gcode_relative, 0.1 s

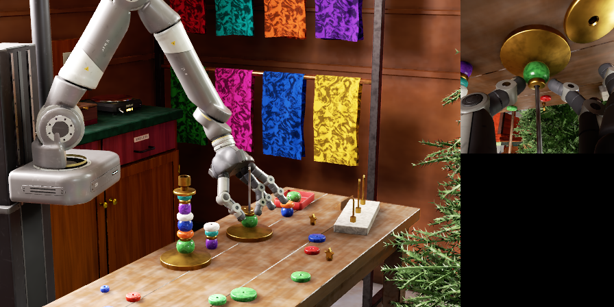R 533 113 68, 42 -28 -86, 64 77 7, 34, tips 0 -30 175, 30 97 174, 0 27 178, -30 98 174. Camera 933 -1740 669, -23 95 -23, 97 24 0

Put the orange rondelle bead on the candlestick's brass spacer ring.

G91 G1 X0.0 Y0.0 Z7.7 A0.0 B0.0 C0.0 S38.5
M100 (thumb) 0.0 0.0 1.0
M100 (index) 0.0 6.3 -3.4
M100 (ring) 0.0 5.9 -3.9
